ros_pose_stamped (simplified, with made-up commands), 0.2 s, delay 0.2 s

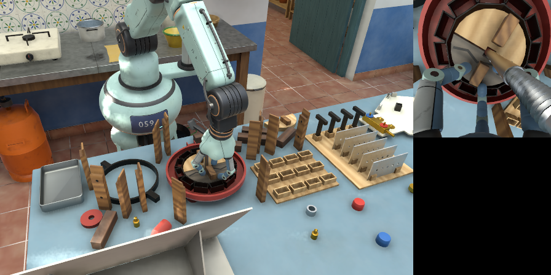R 488 88 68, -20 -4 -98, -1 100 -4, 41, tips 0 -29 146, 25 14 147, -25 14 146. Base. Camera 1129 -180 687, -75 29 -59, 36 93 1
pose: {position: {x: 0.4880, y: 0.0877, z: 0.0683}, orientation: {x: 0.005, y: -0.994, z: 0.018, w: 0.103}}
gripper: {position: 0.0414}
thumb: {thumb_x: 0.0000, thumb_y: -0.0290, thumb_z: 0.1464}
index: {index_x: 0.0245, index_y: 0.0144, index_z: 0.1465}
middle: {middle_x: -0.0249, middle_y: 0.0144, middle_z: 0.1465}
base: {forward: 0.0000, left: 0.0000, turn_left: 0.000}

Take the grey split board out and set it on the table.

pose: {position: {x: 0.4881, y: 0.0878, z: 0.0673}, orientation: {x: 0.005, y: -0.995, z: 0.018, w: 0.103}}
gripper: {position: 0.0148}
thumb: {thumb_x: 0.0000, thumb_y: -0.0169, thumb_z: 0.1462}
index: {index_x: 0.0145, index_y: 0.0084, index_z: 0.1465}
middle: {middle_x: -0.0136, middle_y: 0.0079, middle_z: 0.1466}
base: {forward: 0.0001, left: 0.0000, turn_left: 0.000}
